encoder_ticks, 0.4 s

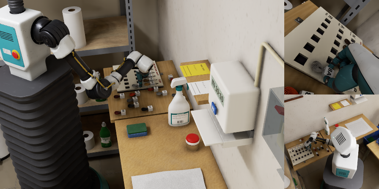R joints 10 24 89 51 -70 -43, 468 -298 852, 1 5 -100, 76 65 4, 9, tips 16 29 124, 16 61 126, 7 45 63, -10 43 56, -22 41 51. Torso joints 454. Base. Camera -1058 -1338 2092, 67 46 -58, 53 -85 -5
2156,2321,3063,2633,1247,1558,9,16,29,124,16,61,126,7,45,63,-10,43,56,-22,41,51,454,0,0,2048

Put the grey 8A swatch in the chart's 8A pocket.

2154,2326,3064,2638,1248,1557,16,16,23,124,16,68,125,7,45,64,-10,43,57,-21,41,52,454,0,0,2048
